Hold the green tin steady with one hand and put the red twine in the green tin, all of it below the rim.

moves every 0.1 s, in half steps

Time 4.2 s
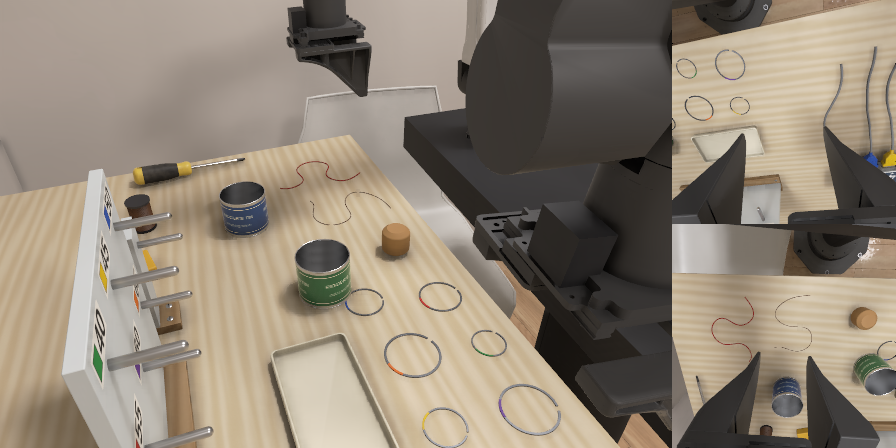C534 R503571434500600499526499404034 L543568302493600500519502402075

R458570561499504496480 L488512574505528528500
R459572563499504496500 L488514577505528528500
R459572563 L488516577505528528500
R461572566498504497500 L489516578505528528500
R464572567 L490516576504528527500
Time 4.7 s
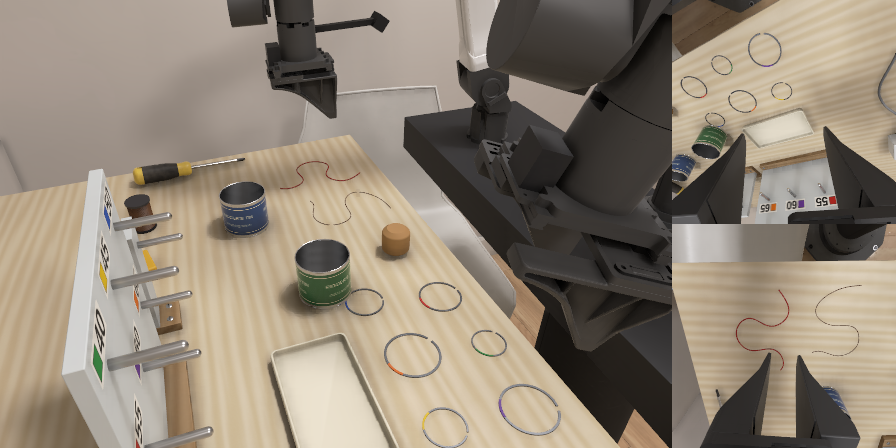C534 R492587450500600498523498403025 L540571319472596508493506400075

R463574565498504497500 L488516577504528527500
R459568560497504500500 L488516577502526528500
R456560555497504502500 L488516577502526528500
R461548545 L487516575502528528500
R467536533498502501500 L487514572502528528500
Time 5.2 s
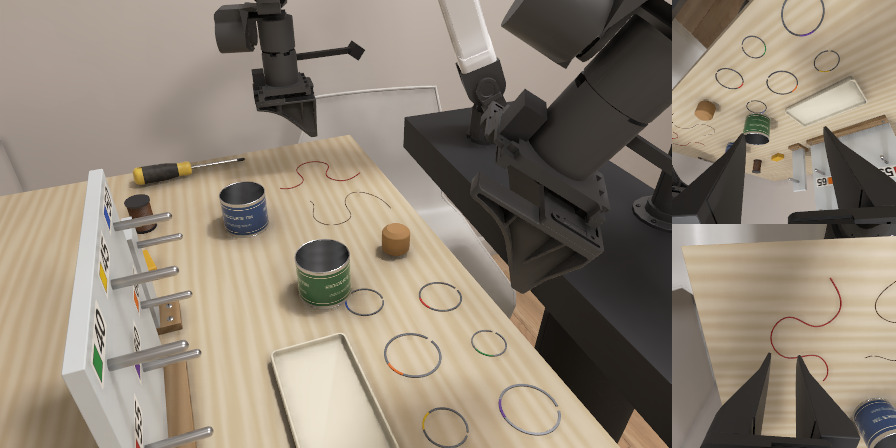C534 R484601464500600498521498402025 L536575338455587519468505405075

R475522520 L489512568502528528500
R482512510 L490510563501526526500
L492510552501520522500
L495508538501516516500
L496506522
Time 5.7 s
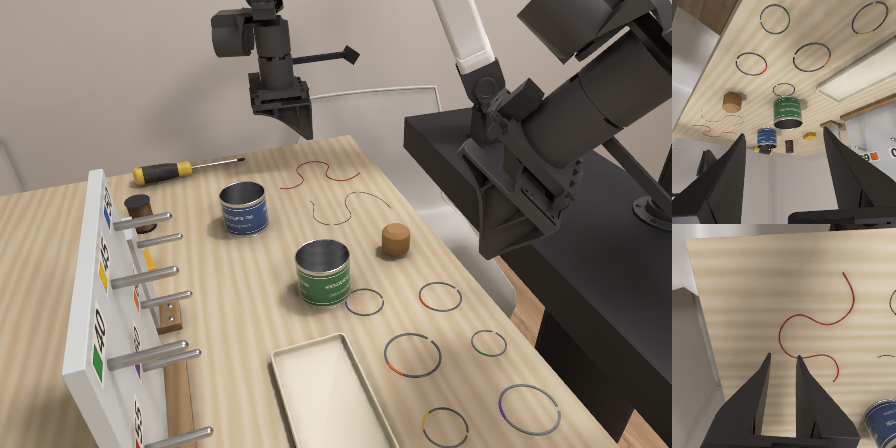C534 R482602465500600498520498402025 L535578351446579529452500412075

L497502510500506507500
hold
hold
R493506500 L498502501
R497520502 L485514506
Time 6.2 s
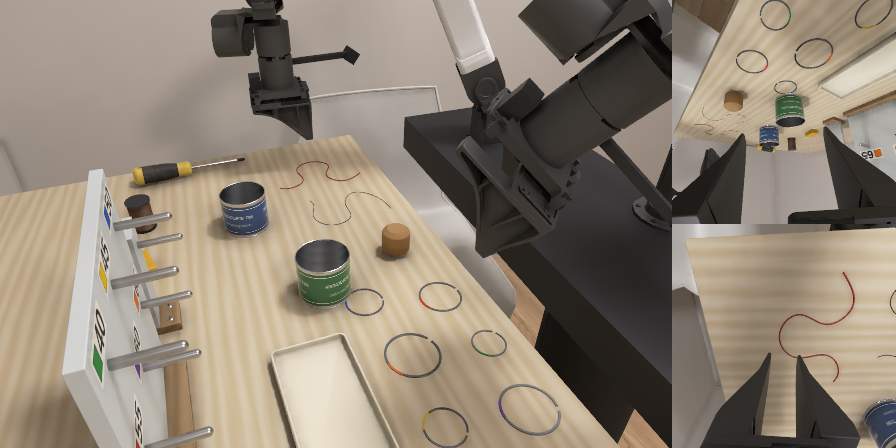C534 R482602465500600498520498402025 L534578351446578530451500413075

R505536504499500498500 L468528513502500506500
R512554506 L448544524502500510500
R515562507498498497500 L433554530505500514500
R513560508 L424556534507500517500
R511552505 L422556535508500519500
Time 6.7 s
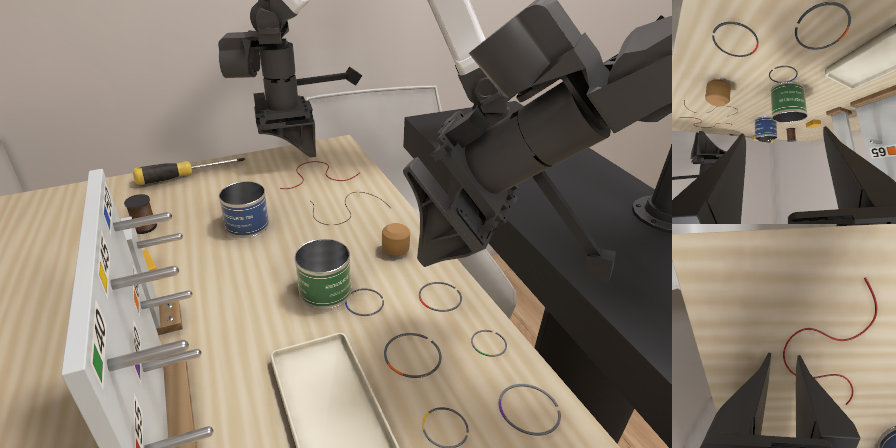C534 R483613467499600498520498402025 L519587359437570534451499413075

R507542503 L418550536509502520500
R507534500499500498500 L416544537509502520500
R506526498 L424542534508502519500
R506524498499500498475 L431538531507500517500
R506526498 L441526524506500515500
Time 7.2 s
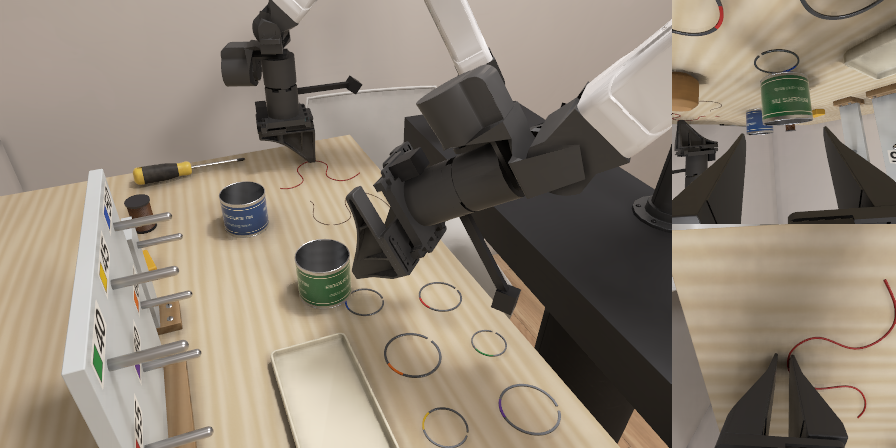C534 R483616468498600500520501402002 L503598367428558539451498413075

R509526491 L452514519506502513500
L468504510
L480500507
L488498504
hold
R509522491 L488498504
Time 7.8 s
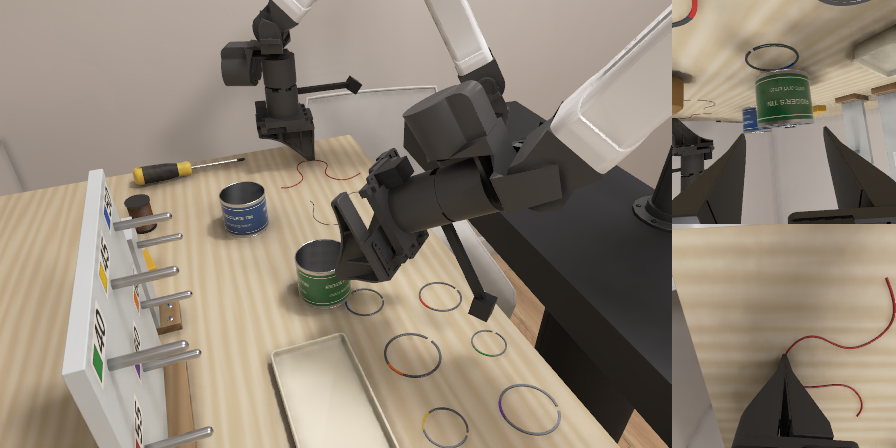C534 R483616468498600500520501402000 L499600369427555540451498413075

R502494489496500501500 L480504507
R496462483497500502500 L469510512
R499440474494502502500 L458516517502500503500
R496422463491502504500 L451516520
R492406457489504508500 L454516518501500502500
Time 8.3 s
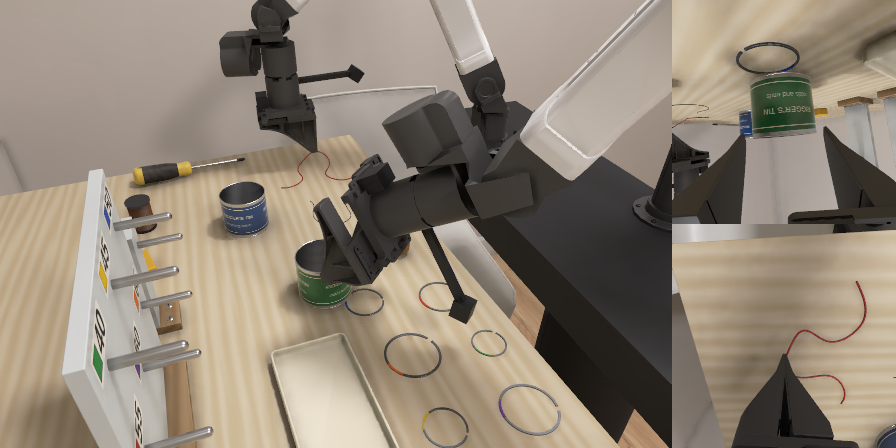C534 R485609465501600498519498402000 L494603371427555540451498413075

R491398455487504509500 L463516516500500500500
R497402458485504506500 L473514514
R504410463482506503500 L480512509499500498497
R505422472484506501500 L488510504
R501428477485506503500 L493508500500500497497
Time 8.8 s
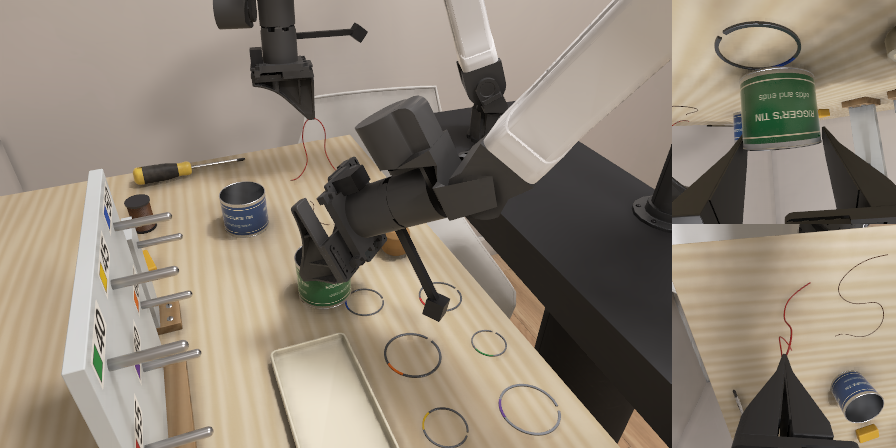C534 R485589456498599487515487402000 L488605375426554540451498413072

R500428473485506503500
R500422466485504506500 L497510500499500498497
R502418457487504509500
R504416443488504511500
R504416426486504512500
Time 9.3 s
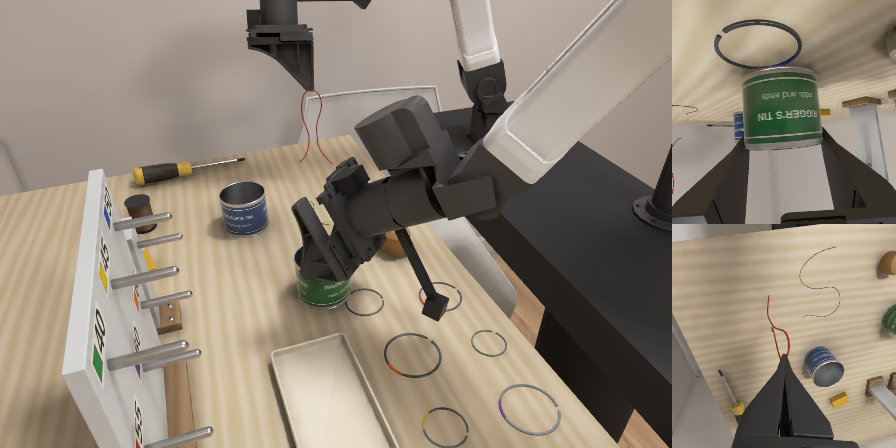C534 R486573448495597477513478403000 L488605374426554540451498413068

R504422414488502511500
R504434404489502508500
R505446396488504504500
R502464388488504501500
R495482381487502499500
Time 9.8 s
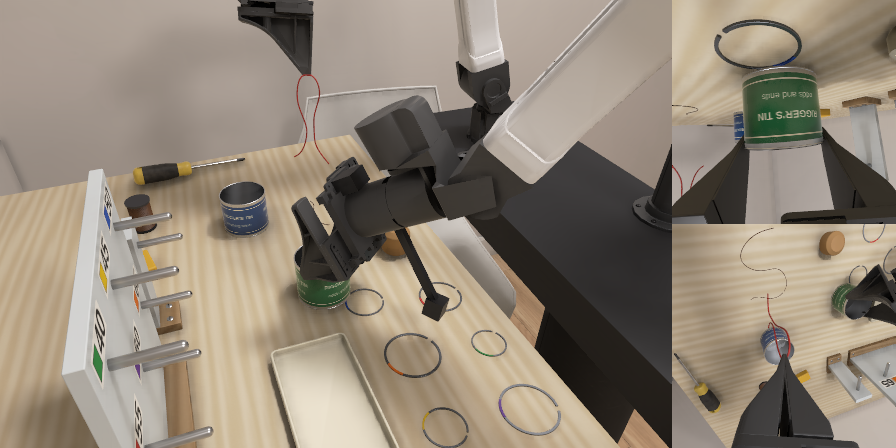C534 R486561425490594469511470405000 L488605375426554540451498413068

R497496377488502496500
R499502376488502494500
R503502378490502492500
R501500380490502492500
R504498384489502495500
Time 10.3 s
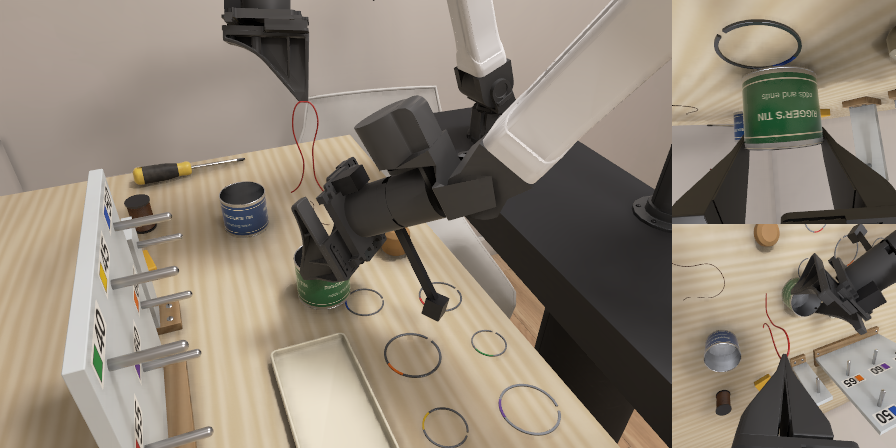C534 R487560398494592462508462408000 L488605375426554540451498413068

R505496389489500495500
R507498405491500494500
R504502419494500495500
R505504445497500495500
R504502463497500495500
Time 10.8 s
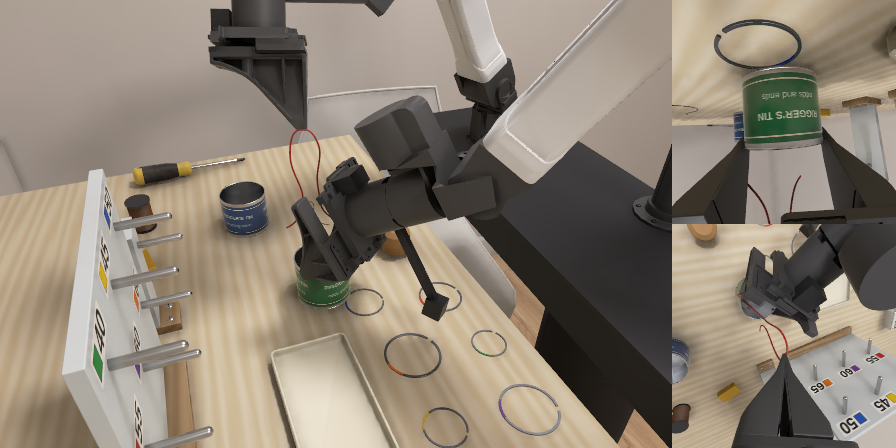C534 R488560378495590457506457410000 L488605375426554540451498413068

R505502479
hold
hold
R503504493500500497500
hold
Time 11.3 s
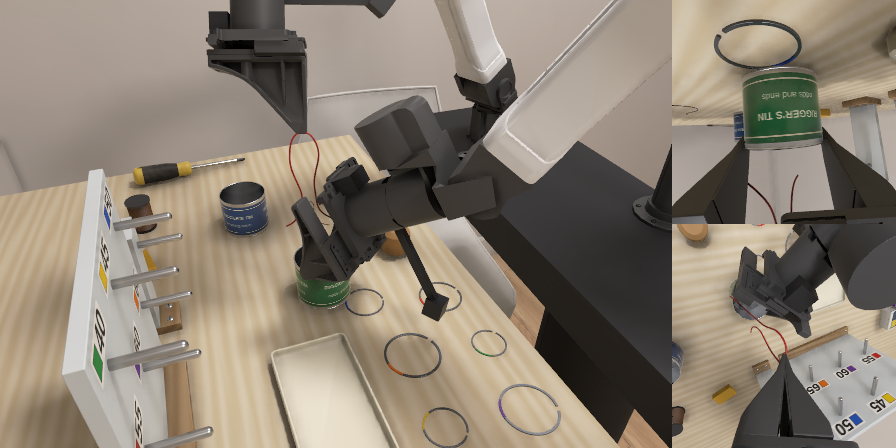C534 R488560376496590456506456410000 L488605375426554540451498413068

hold
hold
hold
hold
hold
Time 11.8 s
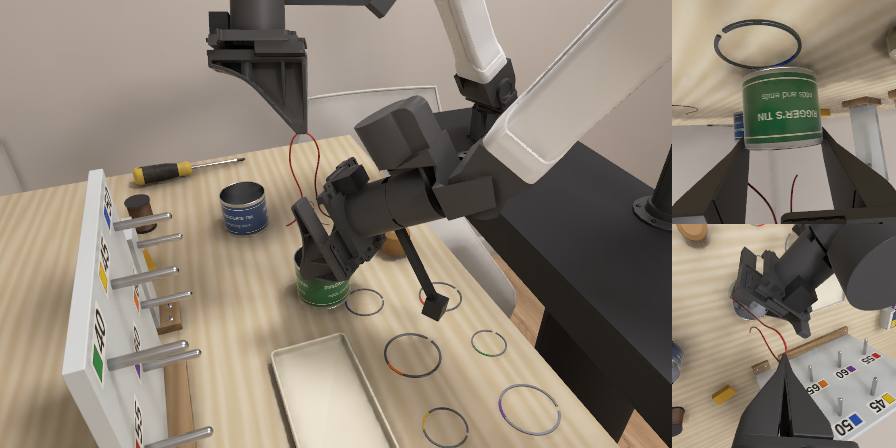C534 R488560375496590456506456410000 L488605375426554540451498413068

hold
hold
hold
hold
hold
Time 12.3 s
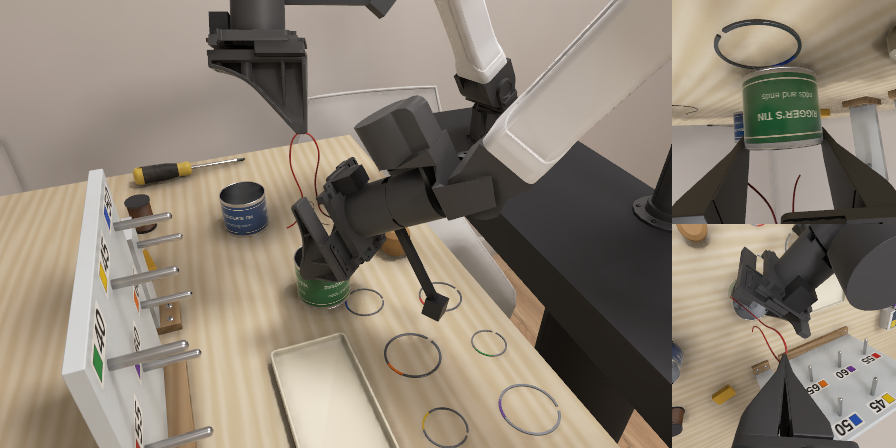C534 R488560375496590456506456410000 L488605375426554540451498413068

hold
hold
hold
hold
hold
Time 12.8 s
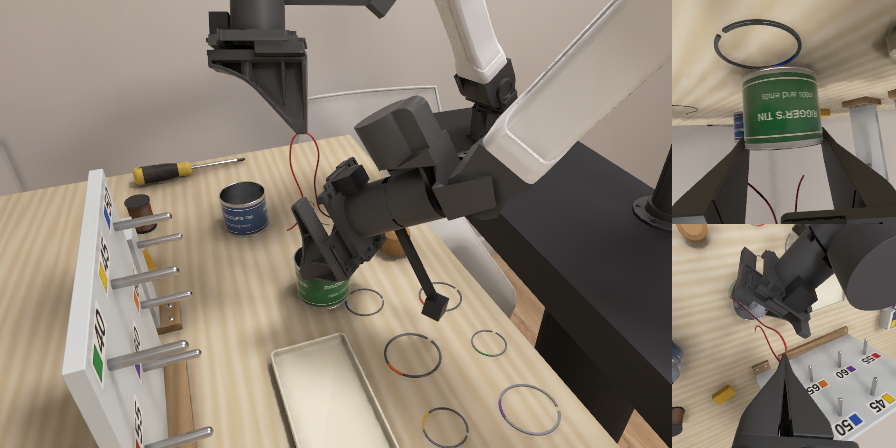C534 R488560375496590456506456410000 L488605375426554540451498413068

hold
hold
hold
hold
hold
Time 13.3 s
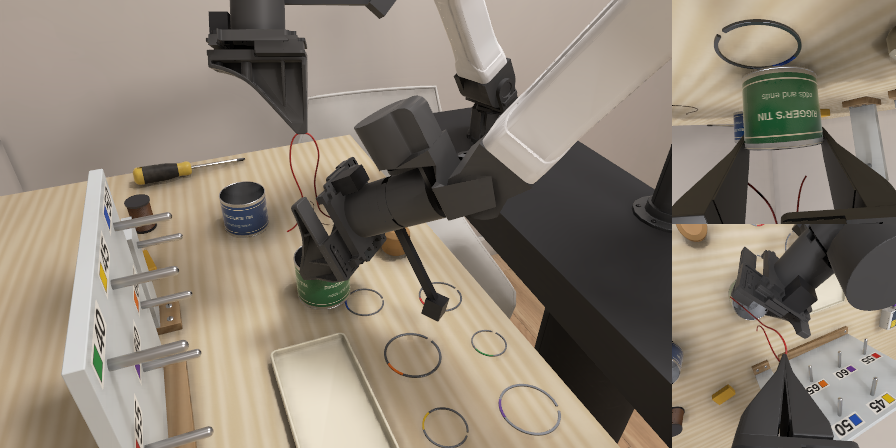C534 R488560375496590456506456410000 L488605375426554540451498413068

hold
hold
hold
hold
hold
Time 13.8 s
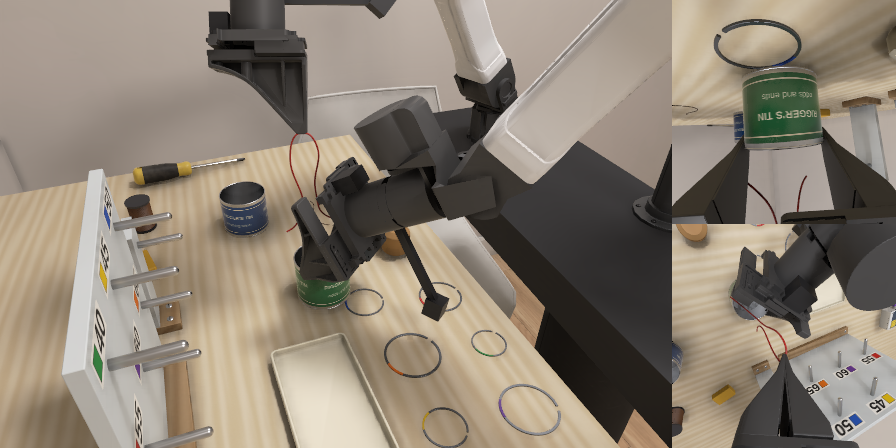C534 R488560375496590456506456410000 L488605375426554540451498413068

hold
hold
hold
hold
hold
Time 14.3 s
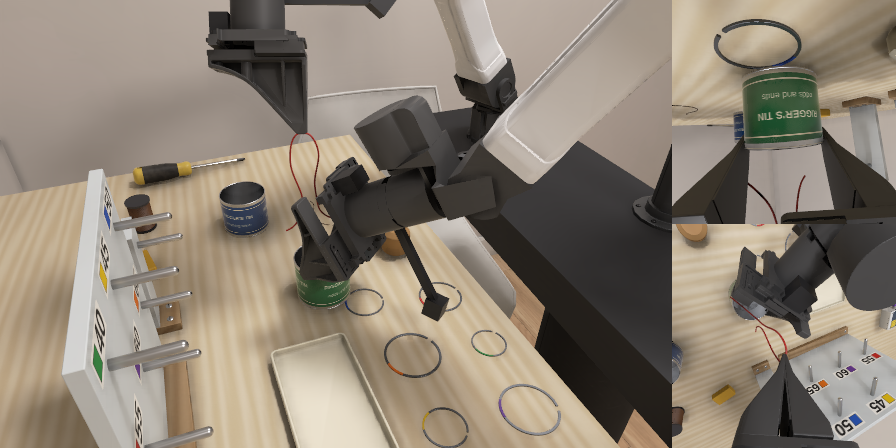C534 R488560375496590456506456410000 L488605375426554540451498413068

hold
hold
hold
hold
hold
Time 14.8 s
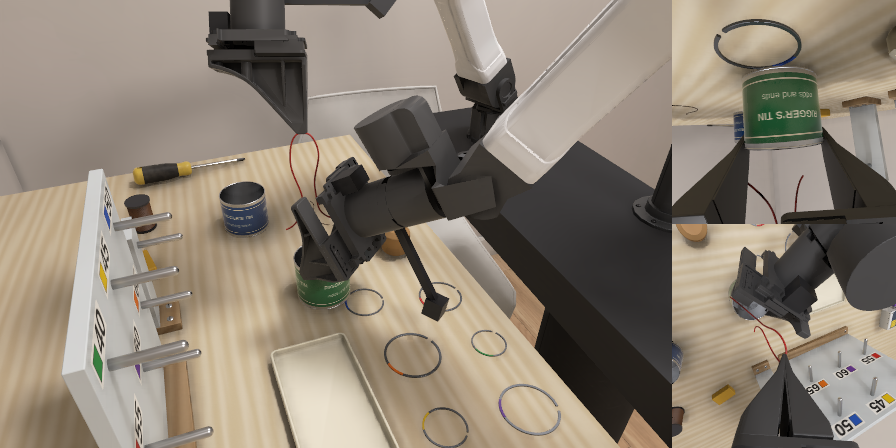C534 R488560375496590456506456410000 L488605375426554540451498413068

hold
hold
hold
hold
hold
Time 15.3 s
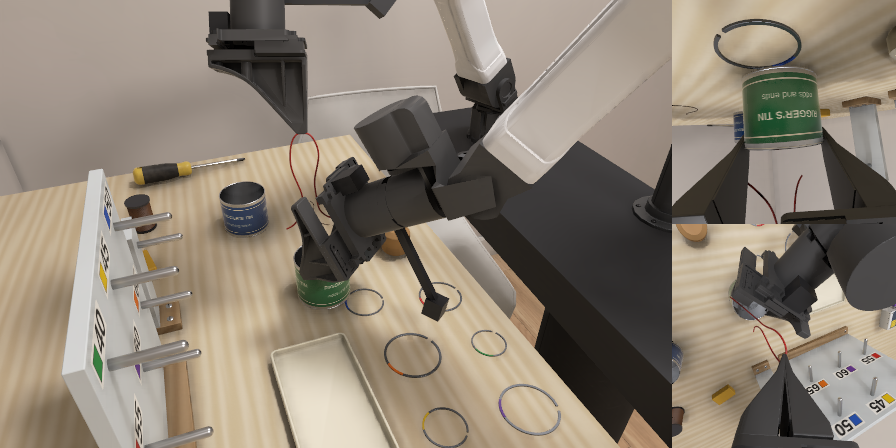C534 R488560375496590456506456410000 L488605375426554540451498413068

hold
hold
hold
hold
L499510498
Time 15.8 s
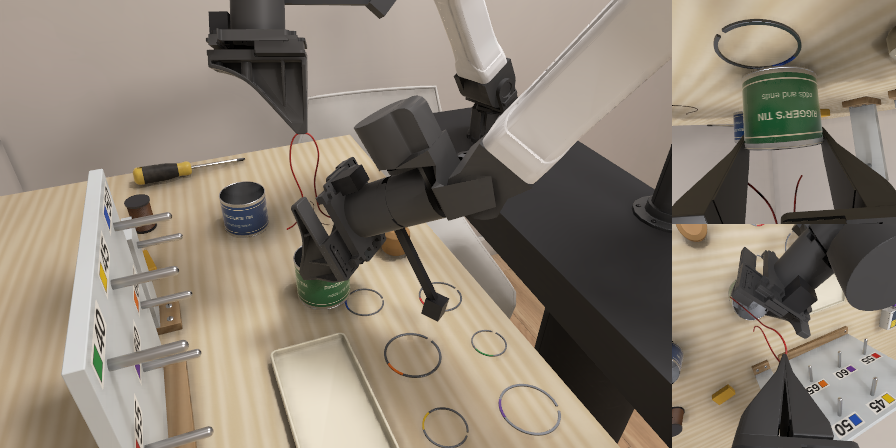C534 R488560375496590456506456410000 L488605375426554540451498413068

hold
hold
hold
hold
hold
hold
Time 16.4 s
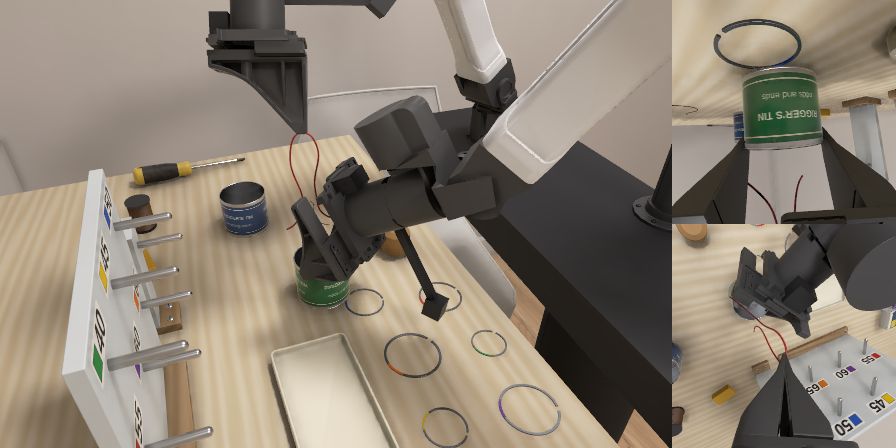C534 R488560375496590456506456410000 L488605375426554540451498413068

hold
hold
hold
hold
hold
hold
hold
hold
hold
hold
hold
hold
hold
hold
hold
hold
hold
hold
hold
R502504496
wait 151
R503508493500492500500
R502512489501484504500
R501516480501476509500
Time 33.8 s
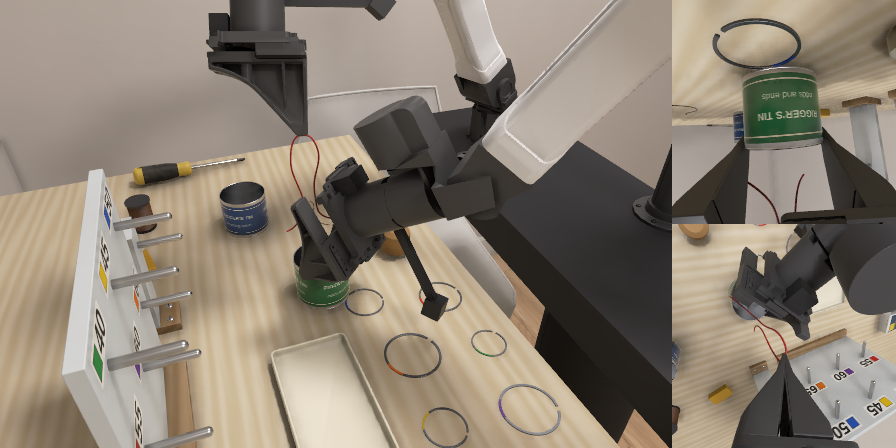C534 R488561375497590456511456411000 L488605375426554540451498413068

R499516471501470512500
R499516471499466513500
R499518474500466514500
R499524481501470512500
R501530487501474512500
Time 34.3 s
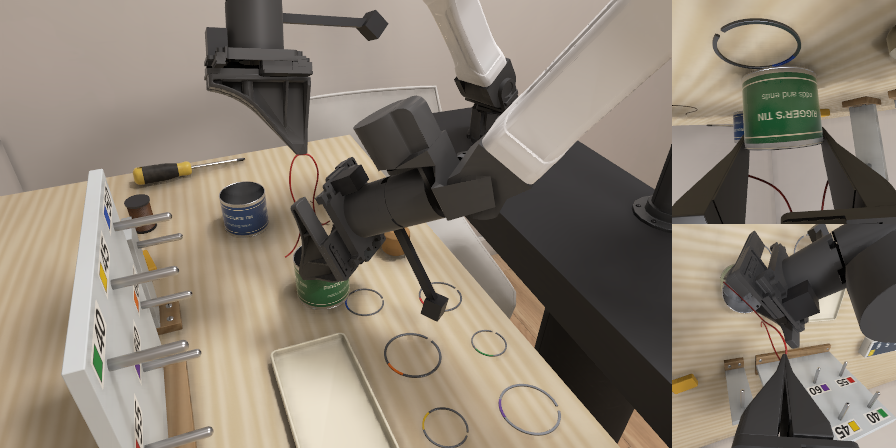C534 R488563370498589455535458416000 L488605375426554540451498413068

R503528500498480511500
R509524513499486508500
R518508526497490507500
R521492529
R517490532
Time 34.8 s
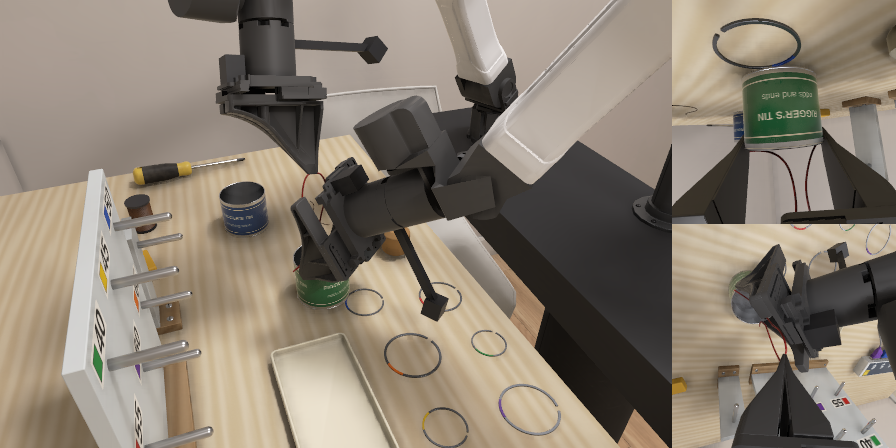C534 R490570373499589455548461421000 L488605375426554540451498413068

R511496529495500503500
R504506519
R499510508
R498506504
hold
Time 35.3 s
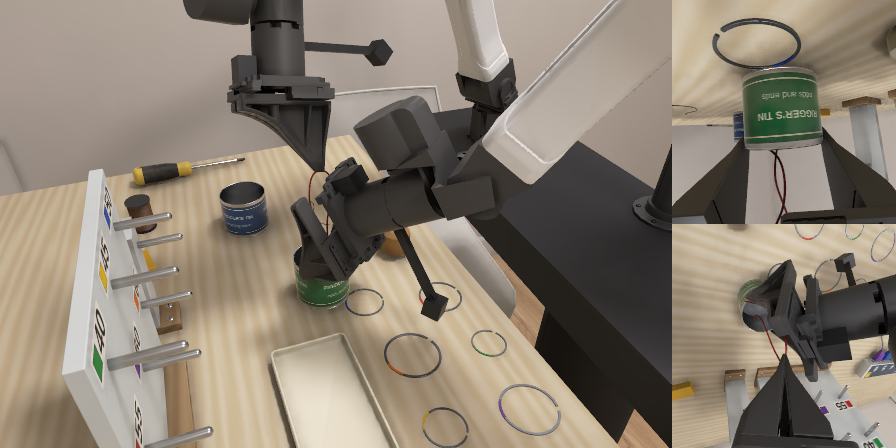C534 R492572377498589455547461421000 L488605375426554540451498413068

R500492500
hold
hold
hold
hold
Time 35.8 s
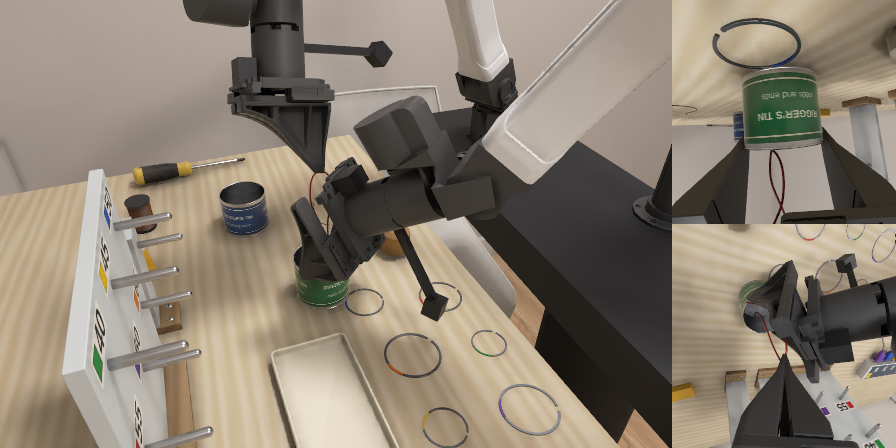C534 R492573377498589455547461421000 L488605375426554540451498413068

hold
hold
hold
hold
hold
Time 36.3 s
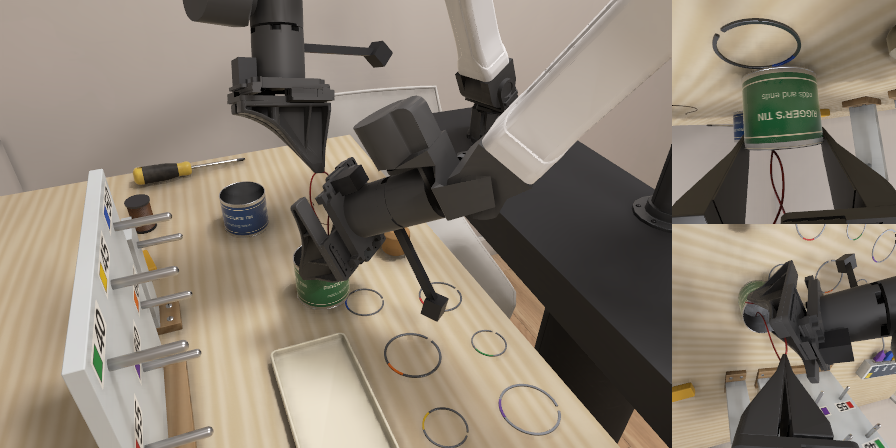C534 R492573377498589455547461421000 L488605375426554540451498413068

hold
R494506499498504494500
R492522499500512486500
R486540498503518476500
R481554494502520472500
